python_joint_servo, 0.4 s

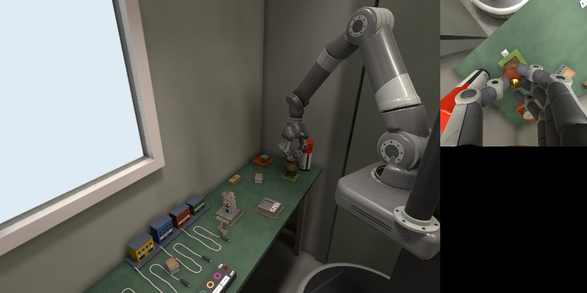R joints 10 27 7 116 -16 44 -86, 537 -36 794, 0 0 -100, 27 96 0, 17, tips 0 -19 175, 30 12 176, 0 21 179, -30 11 176. Torso joints 646. Camera -240 778 1361, 80 -42 -42, -48 -87 -5
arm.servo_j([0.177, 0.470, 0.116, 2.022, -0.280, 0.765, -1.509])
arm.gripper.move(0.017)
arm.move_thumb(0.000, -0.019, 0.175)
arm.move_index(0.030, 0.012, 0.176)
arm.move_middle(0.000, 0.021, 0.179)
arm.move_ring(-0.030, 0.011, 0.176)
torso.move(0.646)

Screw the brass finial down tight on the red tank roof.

arm.servo_j([0.001, 0.471, -0.084, 2.021, -0.134, 0.760, -0.762])
arm.gripper.move(0.002)
arm.move_thumb(0.000, -0.018, 0.175)
arm.move_index(0.030, 0.016, 0.177)
arm.move_middle(0.000, 0.015, 0.177)
arm.move_ring(-0.030, 0.015, 0.177)
